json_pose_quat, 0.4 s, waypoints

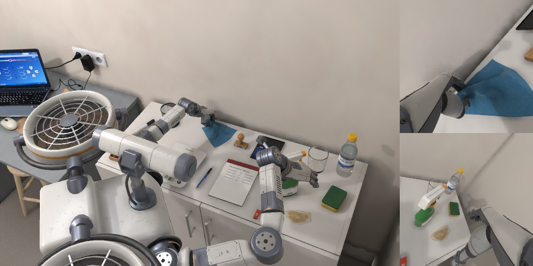R 531 9 232, 0 0 -100, 100 0 0, 96, tips 15 -12 123, 21 106 124, 4 106 125, -13 107 122, -28 104 102. L 400 618 14, 0 1 -100, -87 -50 0, 0, tips 17 -48 116, 22 -61 122, 5 -59 120, -9 -40 63, -21 -39 57. Camera 95 -703 1303, 14 70 -70, 95 -29 -10
{"right": {"position": [0.531, 0.009, 0.232], "rotation": [0.000, 0.707, 0.707, 0.000], "gripper": 0.096, "thumb": [0.015, -0.012, 0.123], "index": [0.021, 0.106, 0.124], "middle": [0.004, 0.106, 0.125], "ring": [-0.013, 0.107, 0.122], "little": [-0.028, 0.104, 0.102]}, "left": {"position": [0.400, 0.618, 0.014], "rotation": [0.005, -0.866, 0.500, 0.005], "gripper": 0.000, "thumb": [0.017, -0.048, 0.116], "index": [0.022, -0.061, 0.122], "middle": [0.005, -0.059, 0.120], "ring": [-0.009, -0.040, 0.063], "little": [-0.021, -0.039, 0.057]}}

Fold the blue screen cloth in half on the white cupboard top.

{"left": {"position": [0.400, 0.618, 0.019], "rotation": [0.006, -0.866, 0.500, 0.005], "thumb": [0.018, -0.057, 0.113], "index": [0.021, -0.050, 0.120], "middle": [0.005, -0.050, 0.119], "ring": [-0.010, -0.040, 0.059], "little": [-0.021, -0.040, 0.054]}}
